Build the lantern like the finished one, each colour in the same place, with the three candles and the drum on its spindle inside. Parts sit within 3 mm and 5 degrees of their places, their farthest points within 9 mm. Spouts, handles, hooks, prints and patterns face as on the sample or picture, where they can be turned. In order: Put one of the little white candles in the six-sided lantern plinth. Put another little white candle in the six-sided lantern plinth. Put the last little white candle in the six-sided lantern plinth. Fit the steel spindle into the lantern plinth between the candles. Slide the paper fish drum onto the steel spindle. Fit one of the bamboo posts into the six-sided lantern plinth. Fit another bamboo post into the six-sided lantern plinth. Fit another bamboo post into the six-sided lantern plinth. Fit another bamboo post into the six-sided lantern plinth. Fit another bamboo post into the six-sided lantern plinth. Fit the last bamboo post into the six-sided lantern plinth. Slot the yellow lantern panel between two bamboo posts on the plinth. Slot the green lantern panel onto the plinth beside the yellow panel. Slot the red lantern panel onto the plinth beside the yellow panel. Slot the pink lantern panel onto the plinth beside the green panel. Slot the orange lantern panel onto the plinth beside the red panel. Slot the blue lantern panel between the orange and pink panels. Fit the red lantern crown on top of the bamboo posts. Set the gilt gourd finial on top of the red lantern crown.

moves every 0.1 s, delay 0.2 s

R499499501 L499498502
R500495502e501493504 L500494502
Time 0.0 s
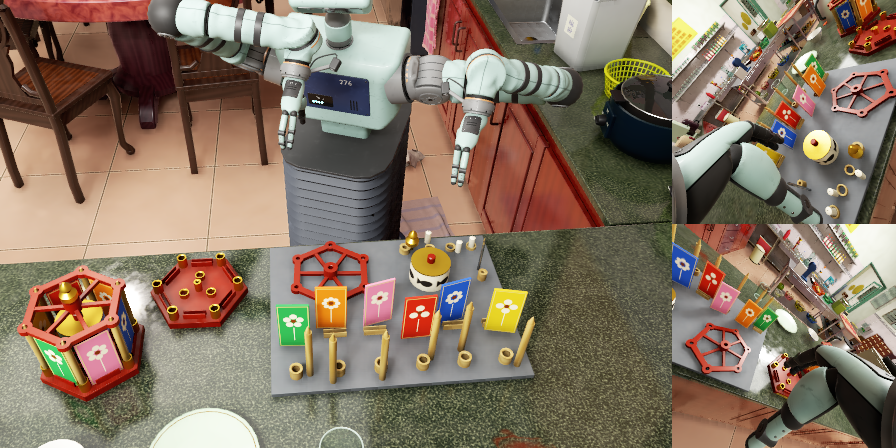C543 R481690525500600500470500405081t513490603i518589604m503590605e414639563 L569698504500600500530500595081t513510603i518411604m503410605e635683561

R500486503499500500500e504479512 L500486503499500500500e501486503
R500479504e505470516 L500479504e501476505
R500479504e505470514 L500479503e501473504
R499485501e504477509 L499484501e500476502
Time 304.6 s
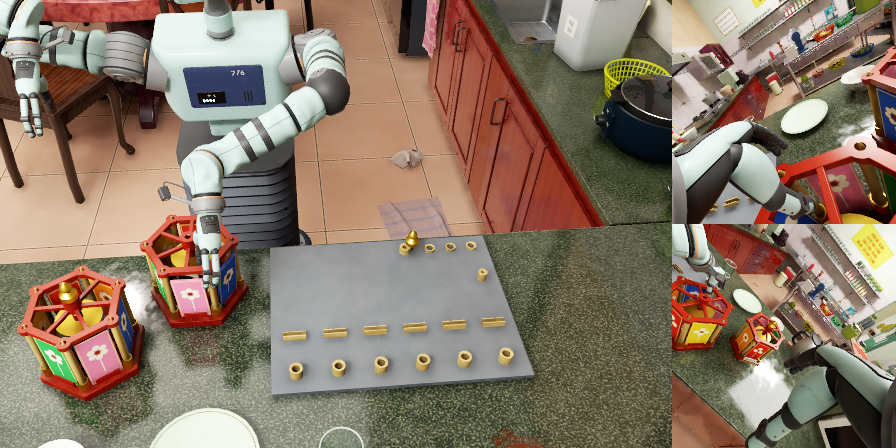C543 R356669508500600500508500400081t513490603i518589604m503590605e305657577 L439715448481596479460512591064t512499604i518423605m504423605e500657518

L503484500501501502500
L503490500502501503500
L503495500503500505500
L502497499504500506500
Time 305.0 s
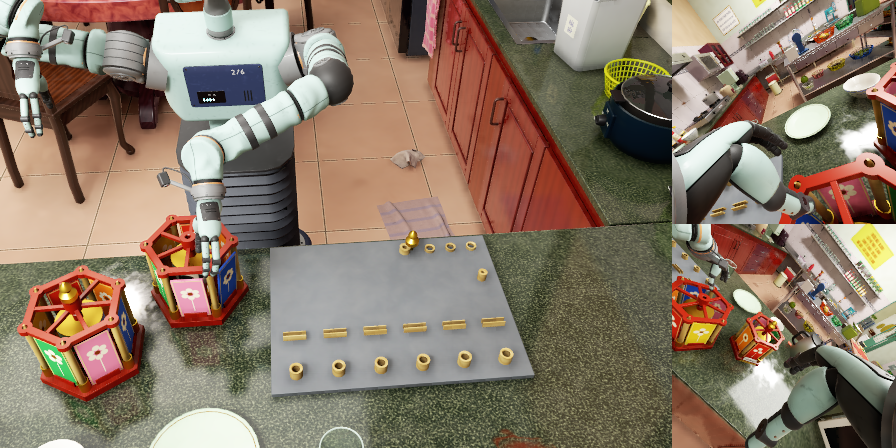C543 R356669508500600500508500400081t513490603i518589604m503590605e305656577 L440709449479596481461510591064t512499604i518423605m504423605e502654519

L502498499504500505500
L502498500504500505500
L502497500504501506500
L502498500504501506500
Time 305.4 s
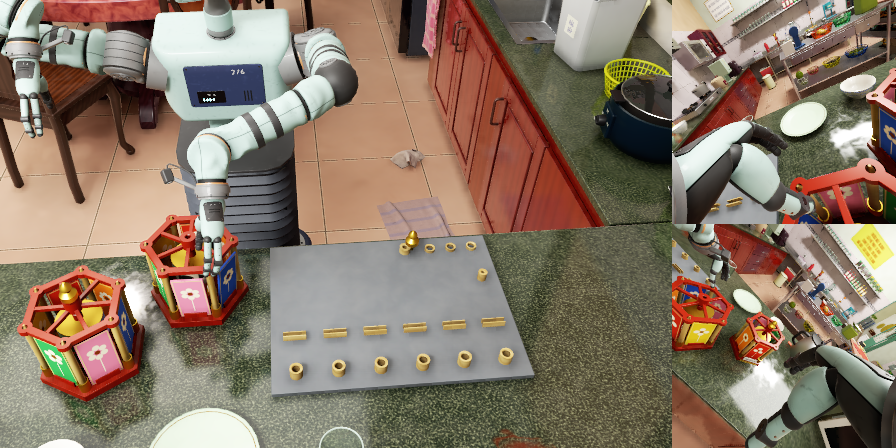C543 R356669508500600500508500400081t513490603i518589604m503590605e305656577 L440709448471595488460500592064t512499604i518423605m504423605e504655519

L502498500504500506500
L503498499504500506500
L503498499504501507500
L502499500504501507500
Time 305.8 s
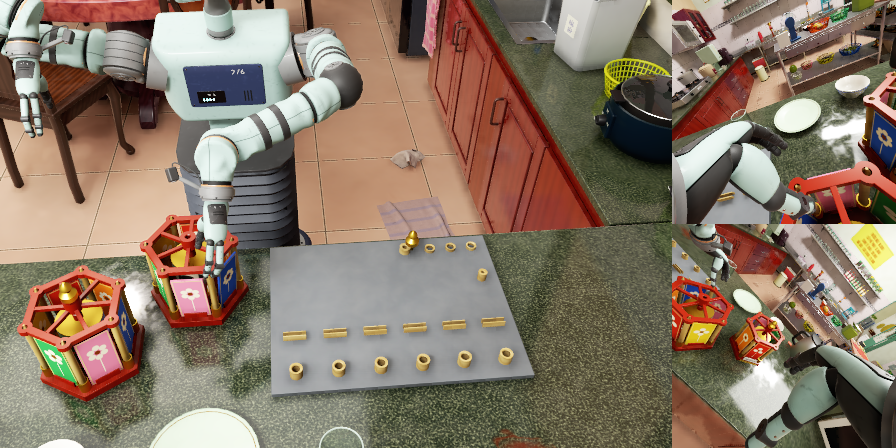C543 R356669508500600500508500400081t513490603i518589604m503590605e305656577 L440708447463593493461491592064t512499604i518423605m504423605e506657519

L502499500505500507500
L502498499506500508500
L502499499506501508500
L502499499505501508500
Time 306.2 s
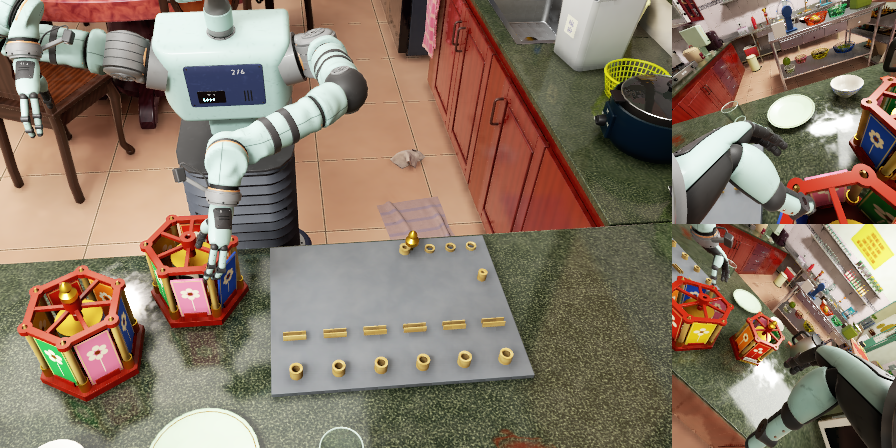C543 R356669508500600500508500400081t513490603i518589604m503590605e305656577 L441708447454589500463480591064t512499604i518423605m504423605e509660518

L503499500505500508500
L502499500504500507500
L501498500503500505500
L501499501503500504500
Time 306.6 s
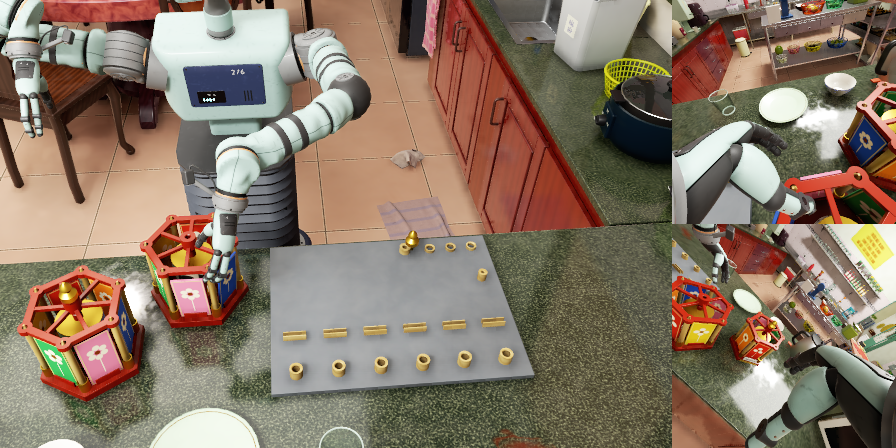C543 R356669508500600500508500400081t513490603i518589604m503590605e305656577 L441708446442581509468468589064t512499604i518423605m504423605e511663518

L502499500503500504500
L502499500503501504500
L501499501503501504500
L501499501502500504500
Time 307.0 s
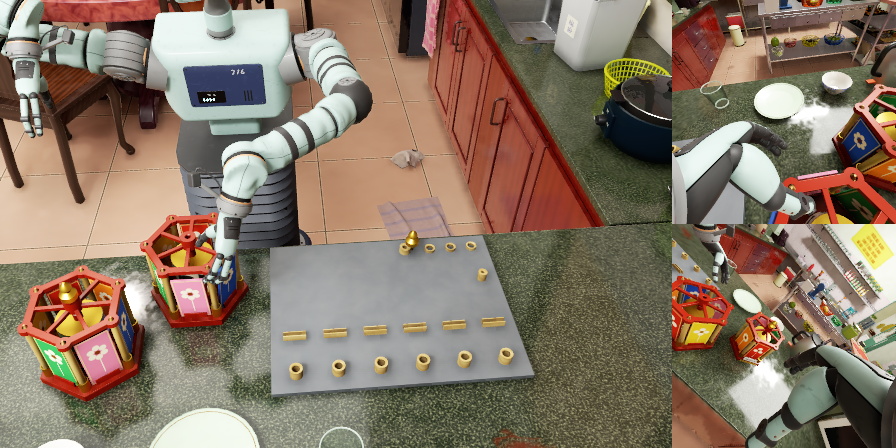C543 R356669508500600500508500400081t513490603i518589604m503590605e305656577 L441708446438578512470462587064t512499604i518423605m504423605e511666518

L501499500502500504500
L501499500502500503500
L501499501502500503500
L501499501503500504500
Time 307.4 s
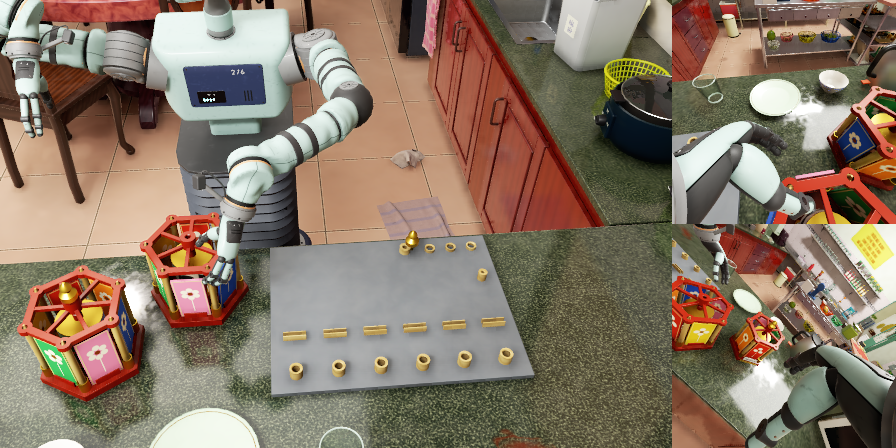C543 R356669508500600500508500400081t513490603i518589604m503590605e305656577 L441708445434573516473457586064t512499604i518423605m504423605e511667517

L501500501503500504500
L501500501502500503500
L501499501502501503500
L501499501503501504500
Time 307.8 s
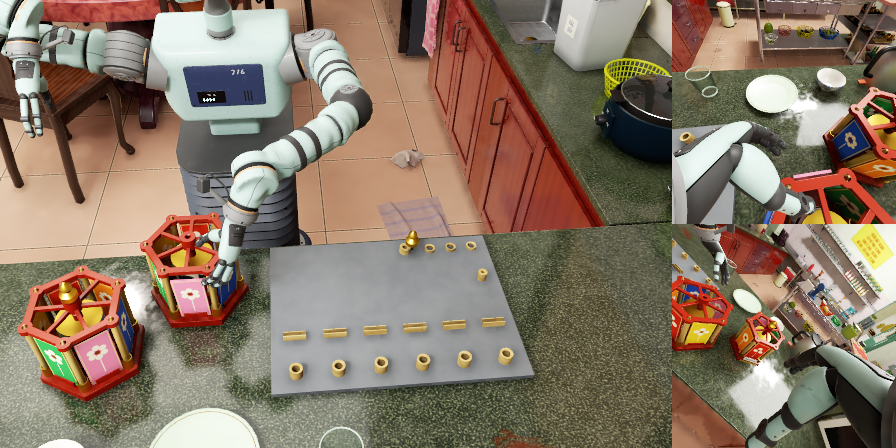C543 R356669508500600500508500400081t513490603i518589604m503590605e305656577 L441709445430569519475452584064t512499604i518423605m504423605e511669517

L500501500503500505500
L497505501503500505500
L493509503504500506500
L488514506506500509500
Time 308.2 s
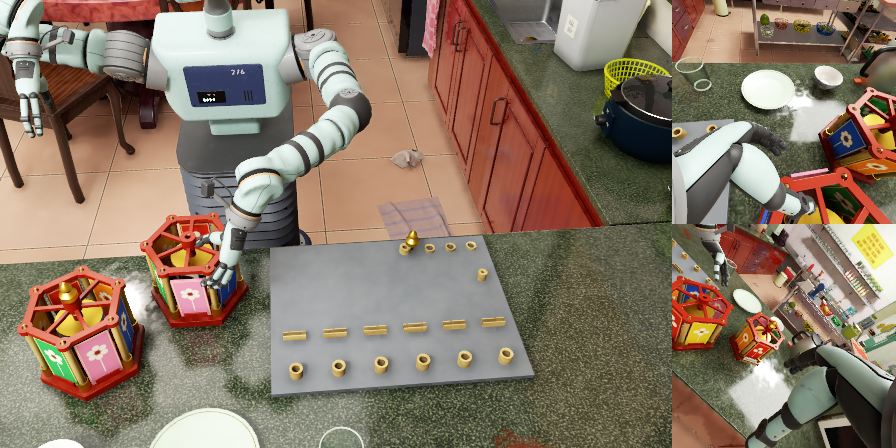C543 R356669508500600500508500400081t513490603i518589604m503590605e305656577 L440709445426564522479447582064t512499604i518423605m504423605e510672517

L486518507507501511500
L488516507506501509500
L490512507504500506500
L495505505502500503500
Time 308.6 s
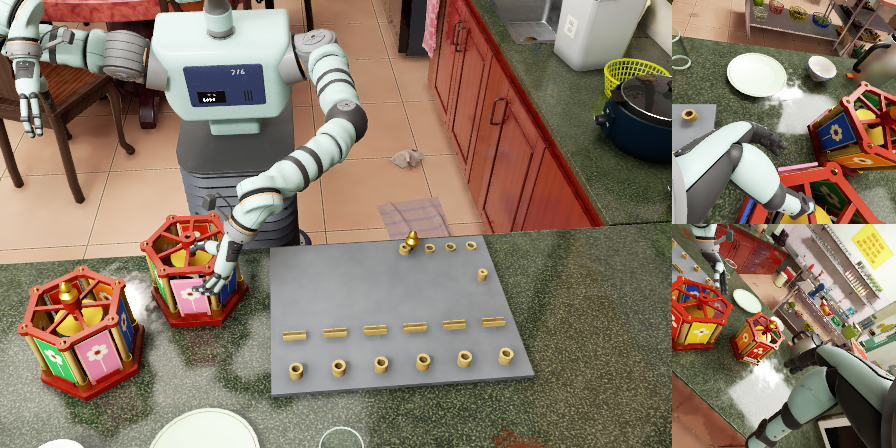C543 R356669508500600500508500400081t513490603i518589604m503590605e305656577 L434717447418550529488436576064t512499604i518423605m504423605e508680516

L499501503
hold
hold
hold
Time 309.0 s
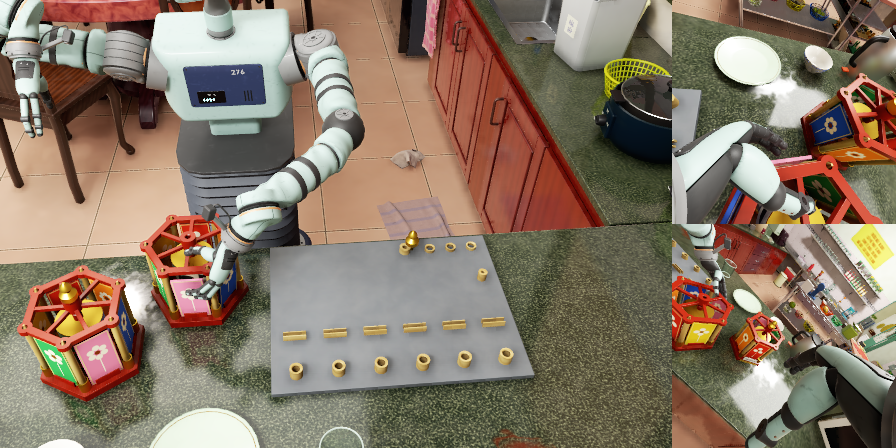C543 R356669508500600500508500400081t513490603i518589604m503590605e305656577 L432719448417547530490434575064t512499604i518423605m504423605e507682516

L501498502
L501498504
L501498505
L501498505
L501498505
L501498504
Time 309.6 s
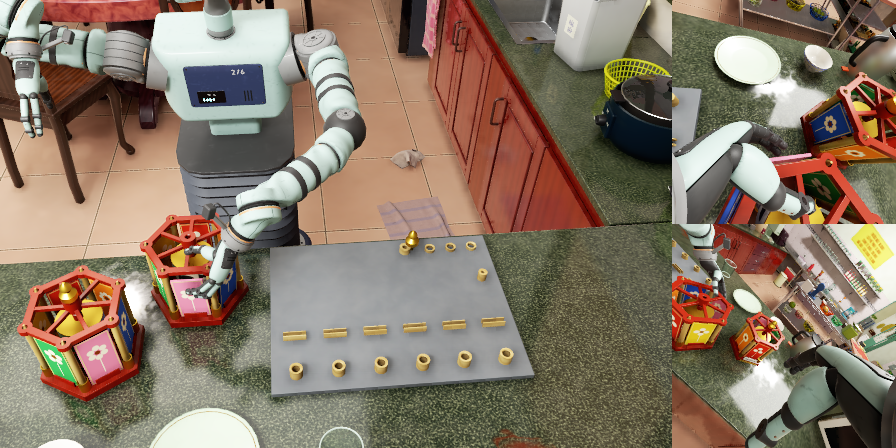C543 R356669508500600500508500400081t513490603i518589604m503590605e305656577 L432719449417547530490434575064t512499604i518423605m504423605e509682516

L501498504
L500498504
L500498504
hold
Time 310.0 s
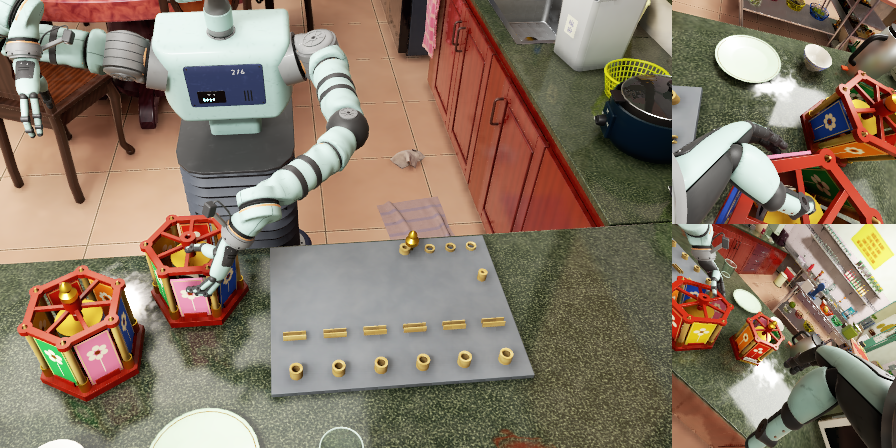C543 R356669508500600500508500400081t513490603i518589604m503590605e305656577 L432719451417547530490434575064t512499604i518423605m504423605e510682517

L501499503
L501499503
L501498503
L501498503
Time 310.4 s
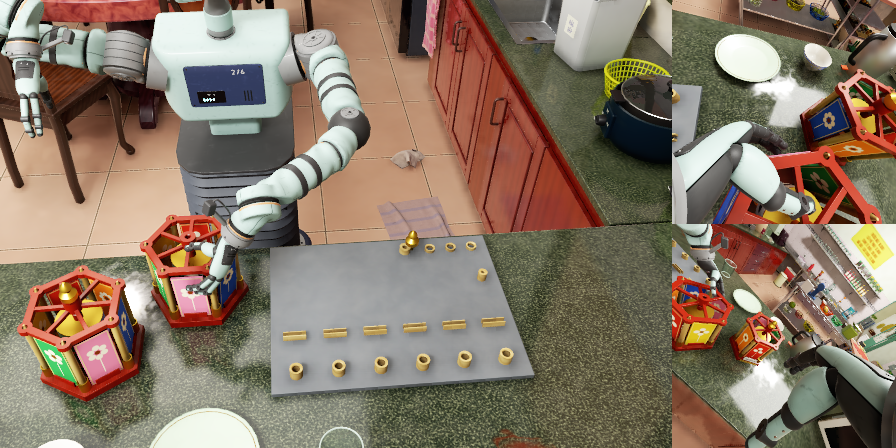C543 R356669508500600500508500400081t513490603i518589604m503590605e305656577 L432719452417547530490434575064t512499604i518423605m504423605e511682517

hold
L501498502
L501498503
hold
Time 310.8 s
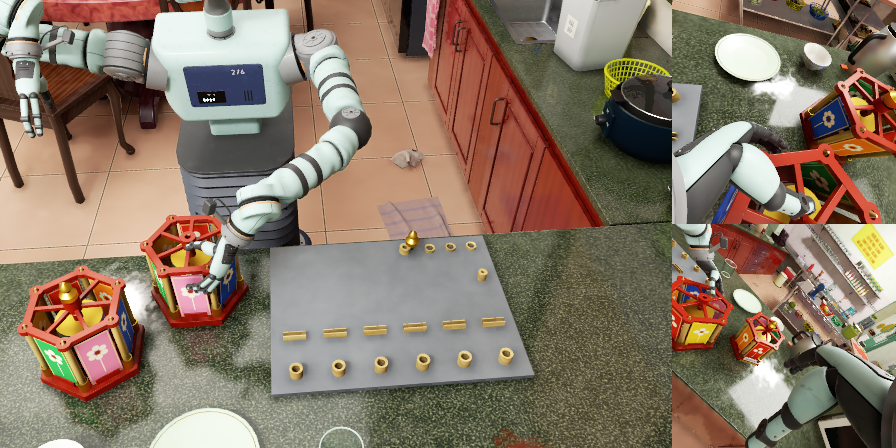C543 R356669508500600500508500400081t513490603i518589604m503590605e305656577 L432719452417547530490434575064t512499604i518423605m504423605e511682517

hold
hold
hold
hold
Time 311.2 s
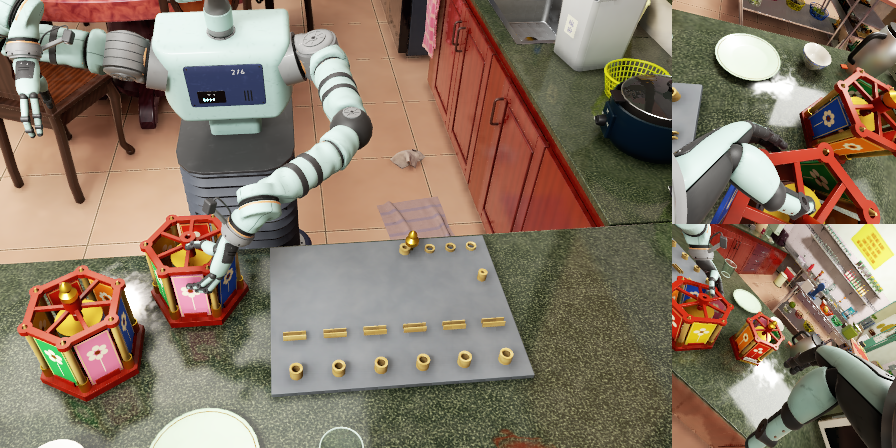C543 R356669508500600500508500400081t513490603i518589604m503590605e305656577 L432719452417547530490434575064t512499604i518423605m504423605e511681517

L501499501
L501499500
L501498500
hold
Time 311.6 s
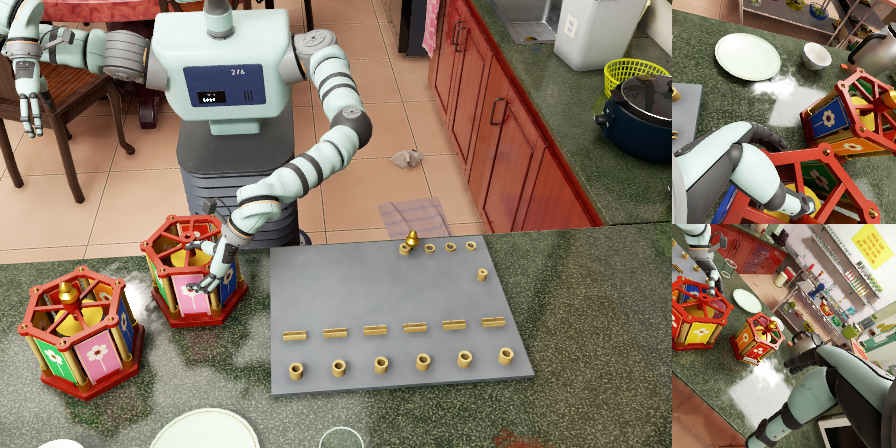C543 R356669508500600500508500400081t513490603i518589604m503590605e305656577 L432719452417547530490434575064t512499604i518423605m504423605e511682517

L501498500
L502498498
L504496495
L509494492500500501500
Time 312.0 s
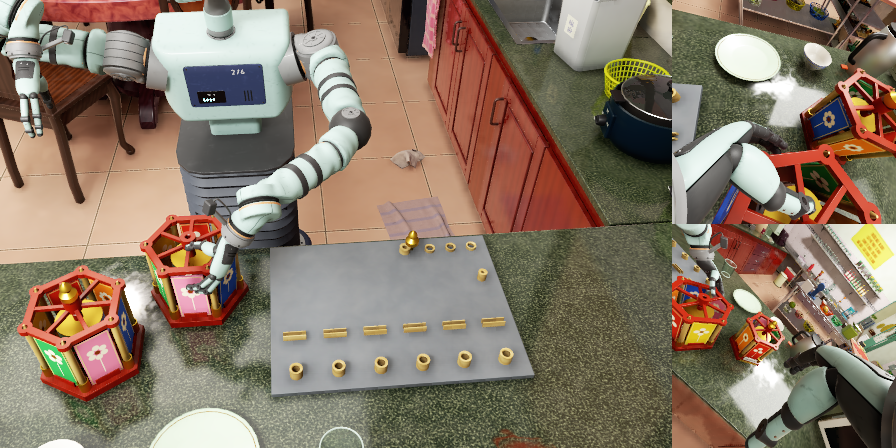C543 R356669508500600500508500400081t513490603i518589604m503590605e305656577 L432719451417547530490434575064t512499604i518423605m504423605e510682517

L521494490
L532494488
L538496488e504498500
L538500490
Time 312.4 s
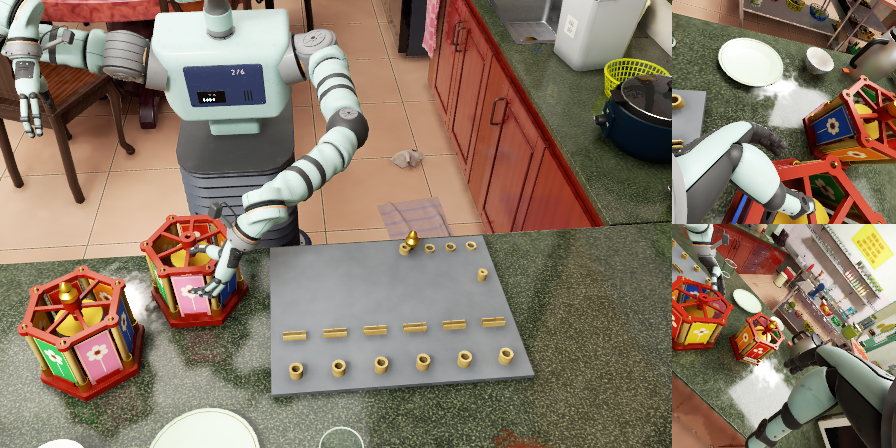C543 R356669508500600500508500400081t513490603i518589604m503590605e305656577 L438717447417547530490434575064t512499604i518423605m504423605e511682517

L529509497
L519521505
L512529511
L508531514
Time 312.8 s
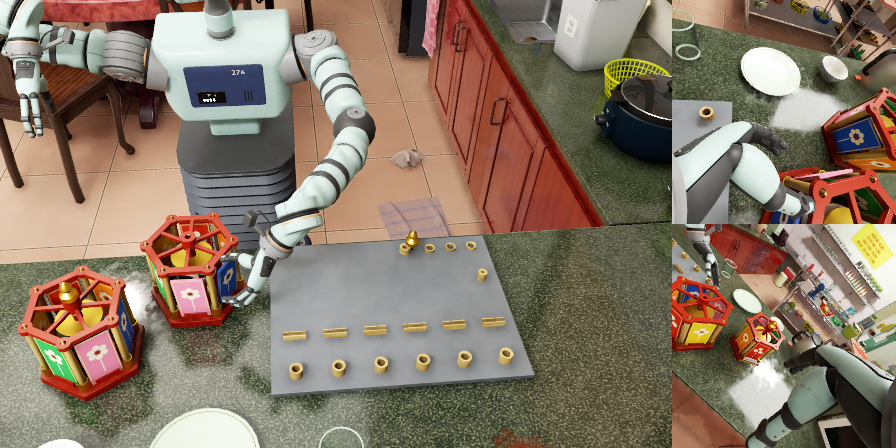C543 R356669508500600500508500400081t513490603i518589604m503590605e305656577 L452720443417546530490434575064t512499604i518423605m504423605e515684518

L500523512
L494513509
L495506506
hold
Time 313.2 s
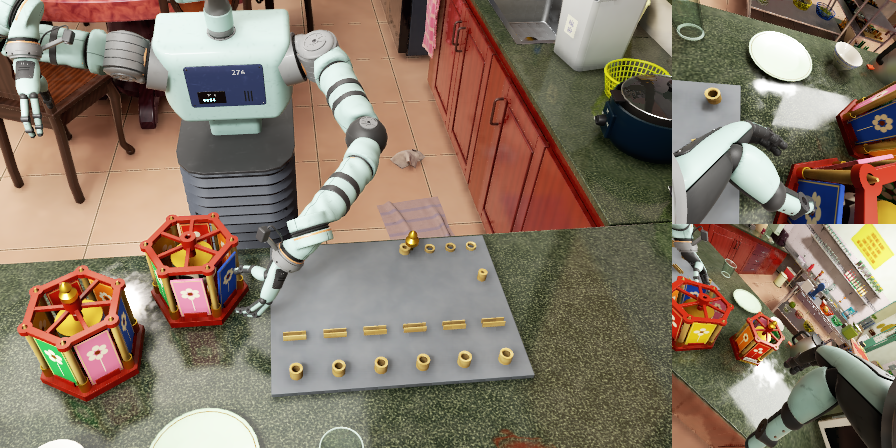C543 R357669508500600500508500400081t513490603i518589604m503590605e305656577 L453733448417546530490434575064t512499604i518423605m504423605e520690521

L500498502
hold
hold
L500498502
L498498502
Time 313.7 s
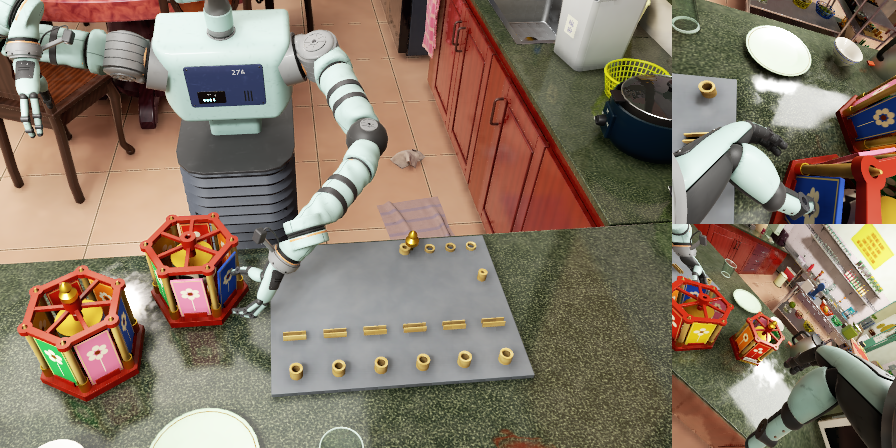C543 R356669508500600500508500400081t513490603i518589604m503590605e305656577 L453733449417547530490434575064t512499604i518423605m504423605e520691521

L497499502
L497499503
L498498503
L498498503
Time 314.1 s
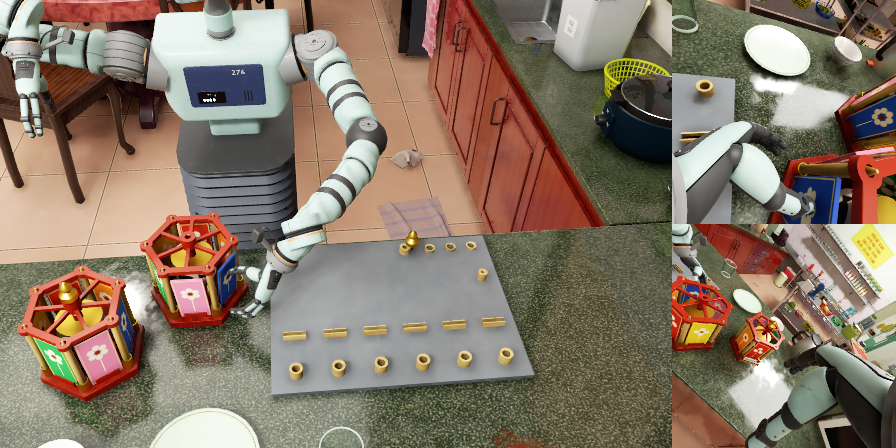C543 R356669508500600500508500400081t513490603i518589604m503590605e305656577 L451733449417546530490434575064t512499604i518423605m504423605e520691521

L498498503
L499498503
L499498502
L499499502
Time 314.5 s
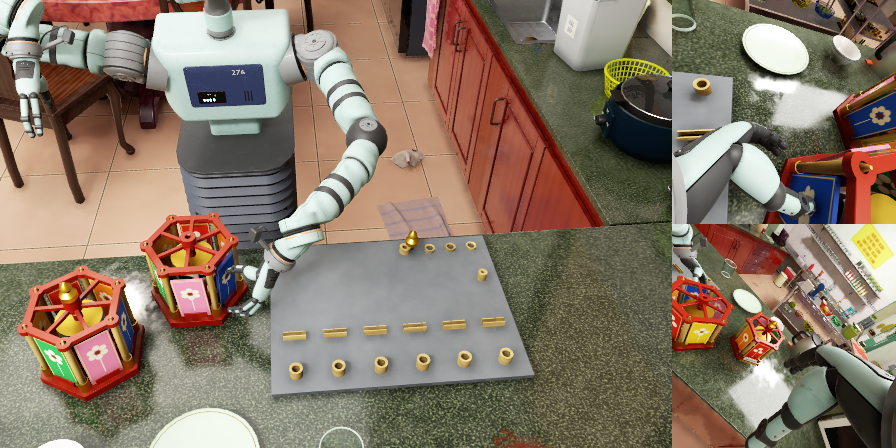C543 R356669508500600500508500400081t513490603i518589604m503590605e305656577 L450733450417547530490434575064t512499604i518423605m504423605e520690521

L499498502
hold
L500498502
hold
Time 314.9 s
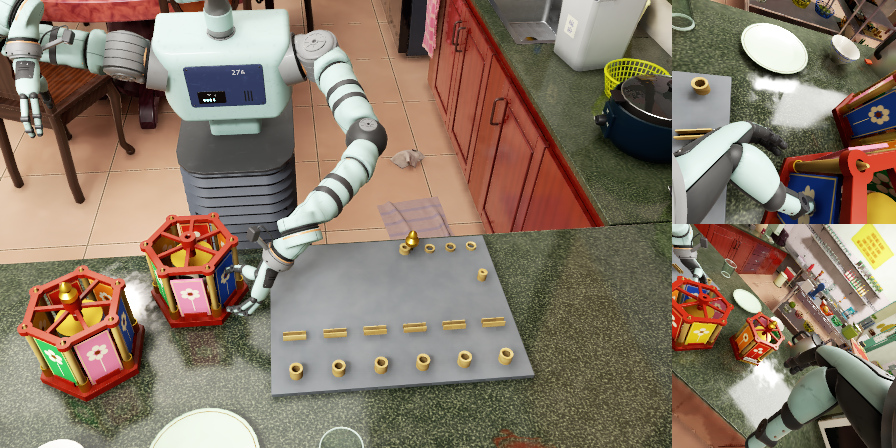C543 R356669508500600500508500400081t513490603i518589604m503590605e305656577 L450733450417547530490434575064t512499604i518423605m504423605e520690520

L500499502
L499498502
L499498502
hold
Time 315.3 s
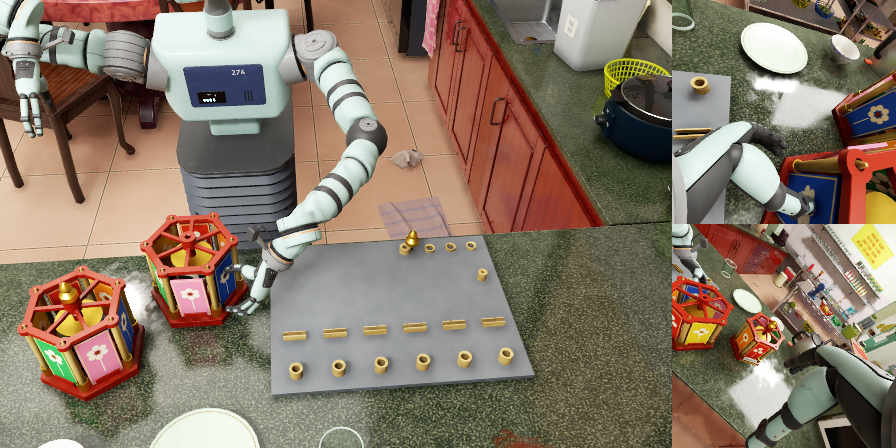C543 R356669508500600500508500400081t513490603i518589604m503590605e305656577 L449733450417547530490434575064t512499604i518423605m504423605e520690520

L500499502
L500498502
L500498502
L500498502
hold
